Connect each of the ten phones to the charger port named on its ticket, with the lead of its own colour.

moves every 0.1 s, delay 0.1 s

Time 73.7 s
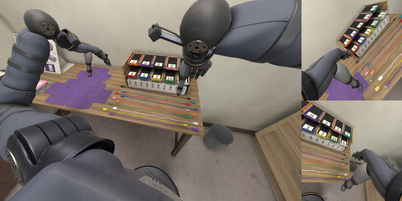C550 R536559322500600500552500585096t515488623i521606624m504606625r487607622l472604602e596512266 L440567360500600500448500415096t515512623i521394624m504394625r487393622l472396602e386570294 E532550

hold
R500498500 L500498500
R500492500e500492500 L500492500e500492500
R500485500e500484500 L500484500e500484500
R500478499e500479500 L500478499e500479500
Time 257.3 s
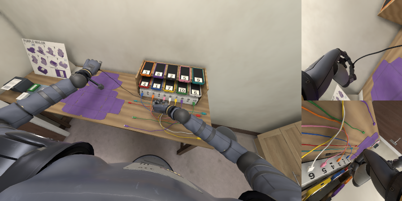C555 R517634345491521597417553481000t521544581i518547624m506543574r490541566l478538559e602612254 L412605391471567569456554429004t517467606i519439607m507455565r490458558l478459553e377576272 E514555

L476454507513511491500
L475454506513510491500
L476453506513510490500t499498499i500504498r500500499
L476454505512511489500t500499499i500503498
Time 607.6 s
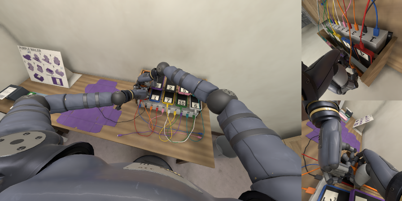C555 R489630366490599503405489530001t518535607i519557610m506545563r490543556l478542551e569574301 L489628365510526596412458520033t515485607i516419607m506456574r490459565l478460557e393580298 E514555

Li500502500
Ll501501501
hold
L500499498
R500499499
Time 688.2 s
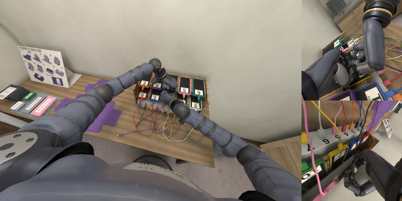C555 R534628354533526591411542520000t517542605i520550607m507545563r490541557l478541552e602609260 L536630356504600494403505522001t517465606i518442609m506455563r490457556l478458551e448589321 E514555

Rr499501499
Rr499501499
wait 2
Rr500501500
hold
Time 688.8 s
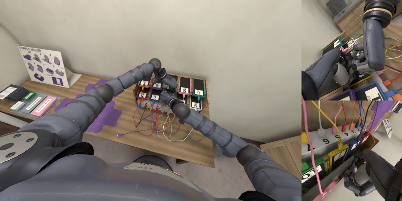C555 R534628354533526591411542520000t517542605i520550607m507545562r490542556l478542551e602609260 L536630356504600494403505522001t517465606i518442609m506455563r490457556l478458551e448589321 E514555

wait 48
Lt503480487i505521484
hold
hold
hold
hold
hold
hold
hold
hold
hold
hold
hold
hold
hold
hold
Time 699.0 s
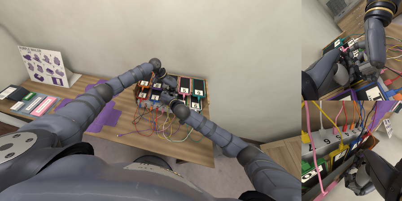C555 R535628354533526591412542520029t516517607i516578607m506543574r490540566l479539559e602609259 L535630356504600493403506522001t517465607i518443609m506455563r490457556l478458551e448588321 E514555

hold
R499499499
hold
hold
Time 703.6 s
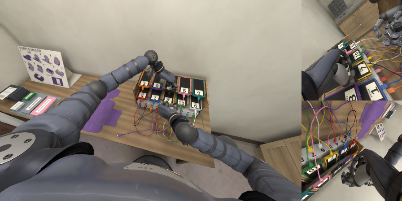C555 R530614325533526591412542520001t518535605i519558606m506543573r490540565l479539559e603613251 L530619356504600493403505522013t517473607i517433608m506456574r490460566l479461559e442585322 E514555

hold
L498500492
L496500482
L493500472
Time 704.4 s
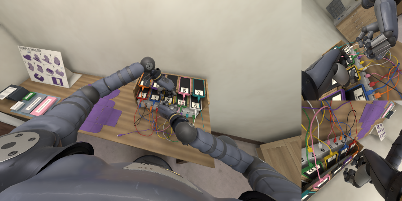C555 R530614325533526591412542520006t518532607i518562608m506544574r490540566l479539560e603613251 L526619339504600494403506522013t517473607i517433608m506456574r490460566l479461559e433589318 E514555

L490500459
L491500461
L492500464
R503500505500501499500 L494500465i500502499
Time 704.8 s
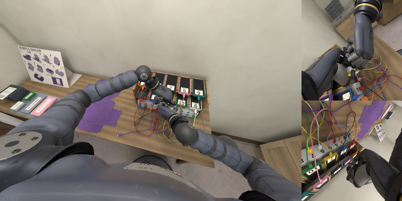C555 R528614323532527591411542519004t519534604i518561606m506544574r490540566l479539560e603613250 L522619324504600495402505520014t517473607i517432609m506456574r490460566l479461559e424590314 E514555

Rt498497504i500502503 L496500467i501503498
Rt496495507i500502502 L498499473
Rt494494509i499502502
Rt493493511 Li501504497
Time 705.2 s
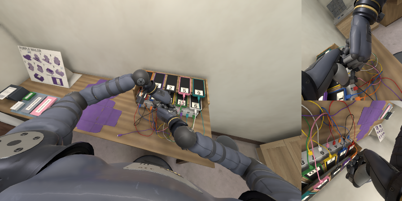C555 R528613320533527590411541520002t521536599i518562607m506544574r490540566l479539560e602614249 L520619319504600492401505515014t517473607i517431609m506456574r490460566l479461559e420591312 E514555

Rt492492511 Li501505497
Rt492490512 Lm500500501
Rt491489512 L502498475503513498500i502506497
Rt491488513 L503498470504516498500i502506496
R500500500500500500500t490488513 L500500500500500500500t501500499
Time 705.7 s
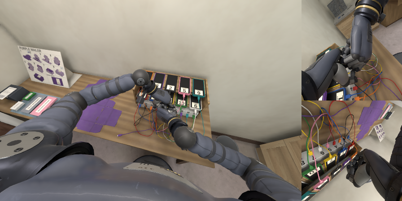C555 R527613320533528590411541520003t520536601i518562608m506544574r490540566l479539560e601615249 L520619319504600492401505514015t517473607i517431609m506456574r490460566l479461559e420591311 E514555

R500500501t489487513 L499500501
R501502506t490488508i500500499 Lt500501499
Ri500499499 L500499497504506499500t499501500
Rt498494503 L500500496
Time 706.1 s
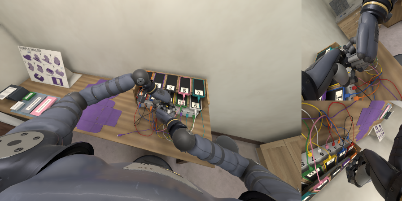C555 R526613318534528590411541521010t512529610i517564609m506544574r490540566l479539560e600616249 L520619320504599490401505510014t518473606i517433606m506456575r490460566l479461559e420591312 E514555

Rt500495502i500499499
Rt501496502i500498499 L500501493502505499500i501503500
Rt502496501 L500500490502506499500
Rt502497502 L500500486502509499500
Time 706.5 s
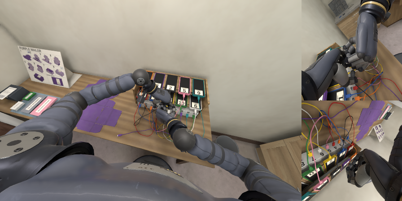C555 R526613318533528590411541520009t513529609i518563608m506544574r490540566l479539560e600616249 L520619320504600491401505512014t517474606i517433606m506456575r490460566l479461559e420591312 E514555

Rt502497502 L500500482503511499500i501503500
Rt502498502 L501499481503511499500
Rt501498503i500499500 L501499481503510498500i501502500
Rt500498504 L501498482503509498500
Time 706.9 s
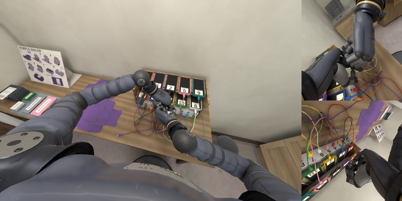C555 R526613317533528590411541520008t518530606i518562608m506544574r490540566l479539560e600616248 L520619318503600493402504518013t517474606i517434607m506456575r490460566l479461559e421591312 E514555

R506502513t499498504 Li501500500
Rt498498504 L501498485i500499500
Rt497498504i500501500 Li500498500
Rt496498504 Lt500499500i500500501
R507501510 L498497491t500498500i500502500m500500499
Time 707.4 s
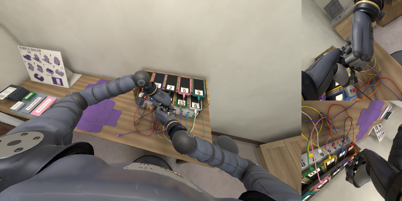C555 R526613316534528590411541521006t520531604i518562608m506544574r490540566l479539560e600616248 L520620317503600493402504519013t517474606i517435607m506456575r490460566l479461559e421592311 E514555

R509500504 L493497498t500500501i500500501
R511499499t497497505i500499500 L485499503504504498500t501497500i501503499r500500499
R512499495 L477502507504496498500t501495498i502508497m500500498r500500497l500499498
R510498495t499491505 L471504509504489498500i502509496m500500497l500500498
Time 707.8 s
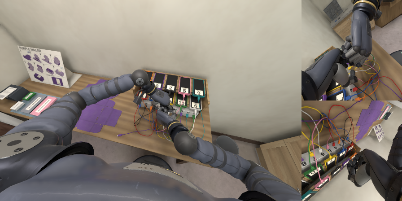C555 R527612315534527590411541521001t516538603i518563608m506544574r490540566l479539560e601616247 L518619317504600493402505521014t517472607i517431609m506456574r490460566l479461559e418591311 E514555

Rt501498500i500498500 L470505507504485498500t500502501i500501500m500500499r499500500l500500499
Rt502501499i500499500 L472505506503483499500t500502502i499496502m500500502r500500502l500500502
Rt502502499 L473505505502482500500r500500502l500500502
L473506504502482500500m500500502
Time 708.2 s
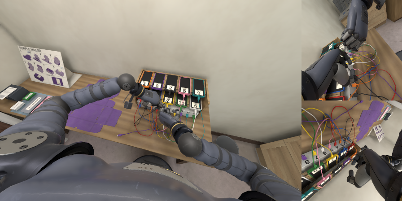C555 R530612314533528590411541520007t516530607i518562608m506544574r490540566l479539560e604615245 L506621321507600499400507500009t518471606i518437608m506456572r490460565l479461558e404589302 E514555

L473507503502482500500
L474509502502481500500
L474510501502481500500
L474512499501481500500
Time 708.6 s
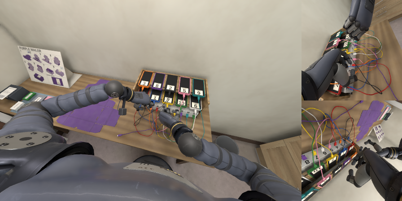C555 R530612314533528590411541520006t517531607i518562608m506544574r490540566l479539560e604615245 L496623322507600502403507477010t518470607i518435608m506456574r490460566l479461559e392585292 E514555

L475513497501481500500
L476516495501481500500
L477517495500481500500
L477519494500481500500
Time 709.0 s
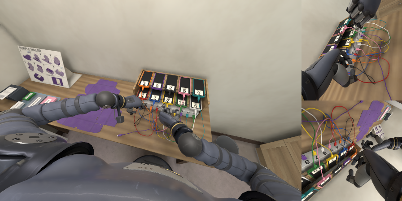C555 R530612314533528590411541520006t517531607i518562608m506544574r490540566l479539560e604615245 L484630321506600506415508448010t518470607i518435608m506456574r490460566l479461559e383581282 E514555

L477519493500481500500
L477520492500481501500
L477520493500481501500
L477520492500481501500
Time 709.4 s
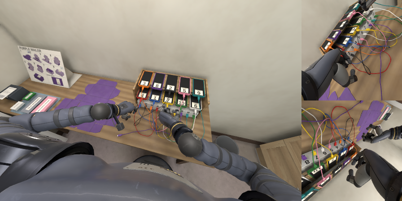C555 R530612314533528590411541520006t517531607i518562608m506544574r490540566l479539560e604615245 L474638318504600507433508426010t518470607i518435608m506456574r490460566l479461559e379579273 E514555

L477520491500481500500
L479520488500481500500
L481520485500481501500
L483520481500481501500
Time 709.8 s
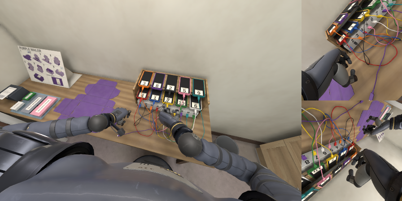C555 R530612314533528590411541520006t517531607i518562608m506544574r490540566l479539560e604615245 L464646314502600508456508411010t518470607i518435608m506456574r490460566l479461559e377580265 E514555

L485520477501482500500
L489519474501483500500e504514478
L492517472500485501500e506516478
L493516471499486501500
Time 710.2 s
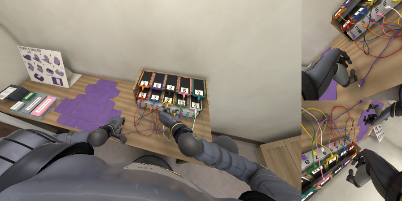C555 R530612314533528590411541520006t517531607i518562608m506544574r490540566l479539560e604615245 L458655305499600509481508402010t518470607i518435608m506456574r490460566l479461559e378585256 E514555

L494516471500486500500
L495514475500488500500
L497511481500492500500
L498506490500495501500
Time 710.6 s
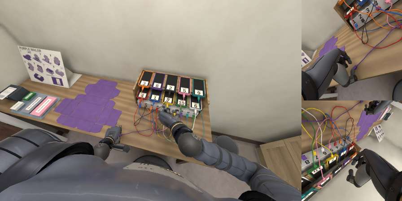C555 R530612314533528590411541520006t517531607i518562608m506544574r490540566l479539560e604615245 L455661293498600508501508400010t518470607i518435608m506456574r490460566l479461559e381591245 E514555

L499503496
hold
L500500500
hold
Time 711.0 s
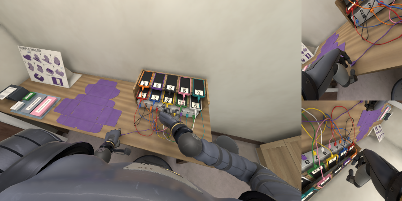C555 R530612314533528590411541520006t517531607i518562608m506544574r490540566l479539560e604615245 L455663290496600508505508400010t518471607i518435608m506456574r490460566l479461559e382593242 E514555

L499502505500499499500
L498505512499497498500
L497510517499495498500
L497513519499494498500
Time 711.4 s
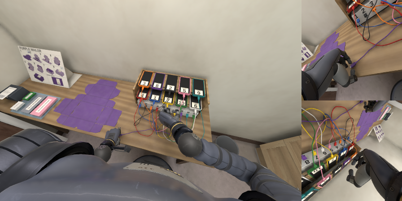C555 R530612314533528590411541520006t517531607i518562608m506544574r490540566l479539560e604615245 L454664292498600507507507401010t518471607i518435608m506456574r490460566l479461559e382593243 E514555

L498514514500496498500
L499512506
L499510500500500500500
L500509499
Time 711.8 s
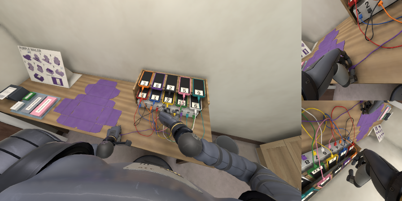C555 R530612314533528590411541520006t517531607i518562608m506544574r490540566l479539560e604615245 L453670298500600507513507401010t518471607i518435608m506456574r490460566l479461559e384596244 E514555

L500506500
L500503500
Lt500501501
hold
Lt500500501i500502500
Lt500496501i500505500
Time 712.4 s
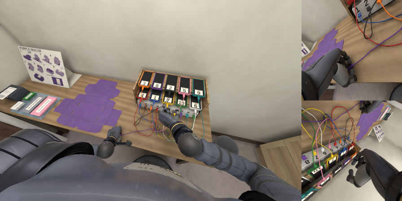C555 R530612314533528590411541520006t517531607i518562608m506544574r490540566l479539560e604615246 L453672298500600506513506401009t517470606i518435608m506456574r490460566l479461559e385597244 E514555

hold
Li501505500
Lt501498501i501505500
Li501505500
